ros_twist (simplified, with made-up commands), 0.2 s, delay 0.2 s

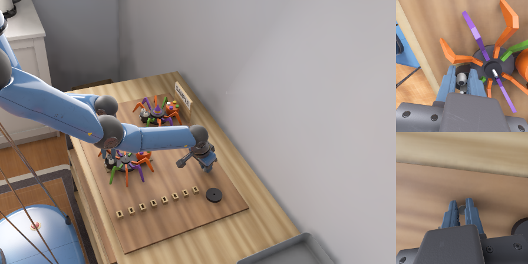R 712 -204 29, 35 11 -93, 29 -96 0, 15. L 388 -46 64, 0 0 -100, 91 -43 0, 23. Camera 117 -1018 1119, 40 62 -67, 88 -45 12

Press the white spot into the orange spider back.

right_twist: {linear: {x: -0.009, y: 0.006, z: 0.024}, angular: {x: 0.00, y: 0.00, z: 0.00}}
right_gripper: {position: 0.000}
left_twist: {linear: {x: 0.029, y: 0.033, z: 0.099}, angular: {x: 0.00, y: 0.00, z: 0.04}}
left_gripper: {position: 0.023}
